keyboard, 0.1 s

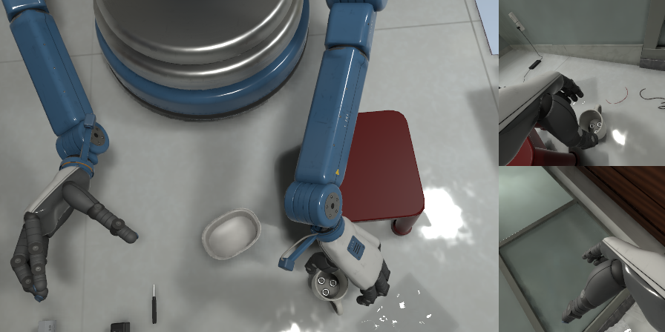R -297 743 87, 64 -8 -77, -72 -43 -55, 136, tips 21 -16 175, 30 148 177, 6 149 178, -18 150 173, -40 147 146. L 174 995 62, -10 98 -19, -88 1 47, 104, tips 21 -4 177, 30 -129 178, 6 -129 178, -18 -130 173, -39 -131 154. Camera 1155, -2 95 32, 100 2 0

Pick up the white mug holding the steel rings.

-
